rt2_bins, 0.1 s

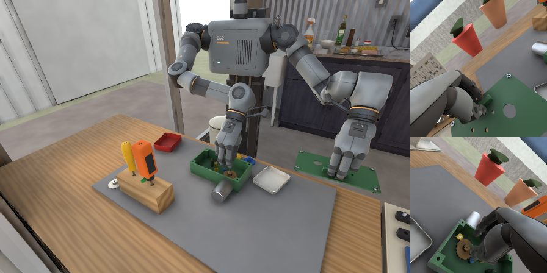R 595 146 94, -1 1 -100, 99 -17 -1, 20, tips 17 28 124, 25 65 125, 6 65 125, -13 40 67. L 615 446 163, 0 0 -100, -99 16 0, 6, tips 18 -37 124, 25 -60 124, 6 -58 124, -13 -38 60. Camera 1143 325 548, -76 -38 -53, -42 91 -4

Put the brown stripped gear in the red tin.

0 128 128 128 128 128 128 201 128 128 128 128 128 128 128 128 128 128 128 128 128 128 128 128 128 128 255 128 128 128 128 128 128 128 128 128 128 128 128
